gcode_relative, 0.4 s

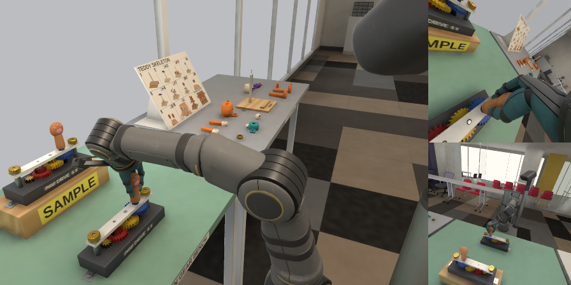R 472 -57 116, -1 -1 -100, 30 -95 1, 14, tips 13 23 104, 20 50 106, 4 49 106. Base. Camera 39 429 548, 37 -82 -44, -91 -41 0

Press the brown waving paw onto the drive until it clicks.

G91 G1 X0.1 Y0.2 Z1.4 A0.0 B0.2 C0.3 S0.0
M100 (thumb) -0.1 -0.9 0.3
M100 (index) 0.3 1.1 0.1
M100 (middle) 0.6 1.9 1.0
